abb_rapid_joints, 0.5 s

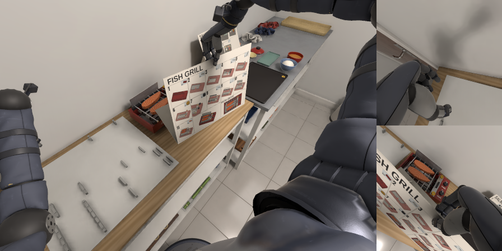R joints -42 124 35 84 120 -56 -8, 572 -405 380, -18 -7 -98, 92 33 -19, 0, tips 15 39 124, 21 53 125, 4 50 126, -13 47 122, -27 50 109. L joints 49 0 -7 68 -30 -101 62, 672 280 218, 0 0 -100, -40 -92 0, 33, tips 15 -13 125, 15 -81 126, 7 -43 74, -10 -41 66, -21 -39 60. Torso joints 847. Base. Head -30 50. Camera 117 -39 705, 56 -32 -77, -50 -87 0
T_ROB_R: MoveAbsJ [-42.1,124.0,34.7,83.5,119.6,-55.6,-8.1], vmax, fine, tool0;
T_ROB_R: g_MoveTo 0.0;
T_ROB_R: Set_thumb [14.9,39.0,124.3];
T_ROB_R: Set_index [20.7,53.4,124.7];
T_ROB_R: Set_middle [4.1,50.0,126.3];
T_ROB_R: Set_ring [-12.8,47.2,121.5];
T_ROB_R: Set_little [-27.5,49.6,108.7];
T_ROB_L: MoveAbsJ [48.7,0.5,-7.5,67.7,-29.6,-101.5,61.8], vmax, fine, tool0;
T_ROB_L: g_MoveTo 33.4;
T_ROB_L: Set_thumb [14.7,-13.4,124.7];
T_ROB_L: Set_index [15.4,-80.6,125.7];
T_ROB_L: Set_middle [6.7,-43.1,74.0];
T_ROB_L: Set_ring [-10.1,-40.5,66.1];
T_ROB_L: Set_little [-21.1,-38.9,59.6];
Set_torso [847.5];
Set_base [0.0,0.0,0.0];
Set_head [-29.9,50.0];

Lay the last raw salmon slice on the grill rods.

T_ROB_R: MoveAbsJ [-53.4,125.4,38.7,77.3,123.9,-52.4,-21.2], vmax, fine, tool0;
T_ROB_R: Set_thumb [14.8,55.6,117.6];
T_ROB_R: Set_index [20.1,44.0,120.7];
T_ROB_R: Set_middle [4.6,44.0,123.2];
T_ROB_R: Set_ring [-12.3,45.7,120.4];
T_ROB_R: Set_little [-27.5,49.5,108.6];
T_ROB_L: MoveAbsJ [48.6,0.6,-7.4,68.0,-29.6,-101.6,61.7], vmax, fine, tool0;
T_ROB_L: g_MoveTo 33.5;
T_ROB_L: Set_thumb [14.7,-13.7,124.7];
T_ROB_L: Set_middle [6.7,-43.1,74.1];
T_ROB_L: Set_ring [-10.2,-40.3,65.7];
T_ROB_L: Set_little [-21.5,-38.8,59.7];
